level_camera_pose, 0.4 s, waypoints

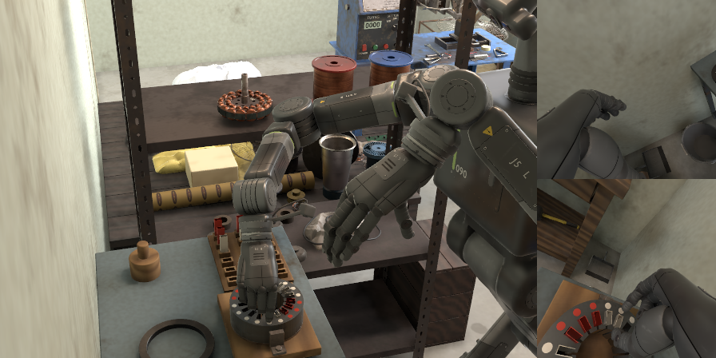R -3 882 1012, 3 100 0, 5 0 -100, 13, tips 15 27 124, 15 67 125, 6 43 73, -10 40 66, -22 40 59. L 136 532 752, 0 100 0, 94 0 34, 96, tips 15 12 123, 21 -106 124, 4 -106 125, -13 -107 122, -28 -104 102. Camera 964, 0 50 86, 100 0 0
R499720503503600500505500400013t500500500i500500500m500500500r500500500l500500500 L534633438500600500594500534096t500500500i500500500m500500500r500500500l500500500

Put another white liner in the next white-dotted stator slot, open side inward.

R494713516502600499474500403013t500501500i500499500r500500499l501499501
